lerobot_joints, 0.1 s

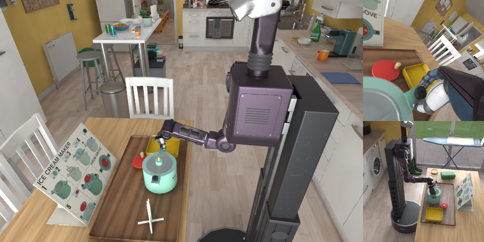R joints 2 -1 4 101 -31 -81 54, 430 -250 154, 0 1 -100, 51 -86 0, 35, tips 13 15 104, 20 63 105, 5 63 105, -8 34 55, -18 33 50. Torso joints 849. Base. Camera 164 677 956, 14 -82 -56, -99 -16 -2
{"j1.pos": 1.8, "j2.pos": -1.4, "j3.pos": 3.9, "j4.pos": 101.2, "j5.pos": -31.3, "j6.pos": -80.8, "j7.pos": 54.5, "grip.pos": 44, "thumb_x.pos": 12.9, "thumb_y.pos": 15.2, "thumb_z.pos": 104.1, "index_x.pos": 20.0, "index_y.pos": 62.7, "index_z.pos": 105.0, "middle_x.pos": 5.4, "middle_y.pos": 63.1, "middle_z.pos": 105.4, "ring_x.pos": -8.1, "ring_y.pos": 33.9, "ring_z.pos": 55.5, "little_x.pos": -18.3, "little_y.pos": 33.2, "little_z.pos": 50.2, "t1.pos": 849.0, "forward.pos": 0.0, "left.pos": 0.0, "turn_left.pos": 0.0}

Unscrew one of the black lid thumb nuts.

{"j1.pos": 1.9, "j2.pos": -2.0, "j3.pos": 4.1, "j4.pos": 100.8, "j5.pos": -32.2, "j6.pos": -80.8, "j7.pos": 54.4, "grip.pos": 44, "thumb_x.pos": 12.2, "thumb_y.pos": 14.7, "thumb_z.pos": 104.1, "index_x.pos": 20.0, "index_y.pos": 62.2, "index_z.pos": 105.0, "middle_x.pos": 5.4, "middle_y.pos": 63.6, "middle_z.pos": 105.4, "ring_x.pos": -8.1, "ring_y.pos": 33.9, "ring_z.pos": 55.6, "little_x.pos": -18.1, "little_y.pos": 33.3, "little_z.pos": 49.4, "t1.pos": 849.4, "forward.pos": 0.1, "left.pos": 0.1, "turn_left.pos": 0.0}
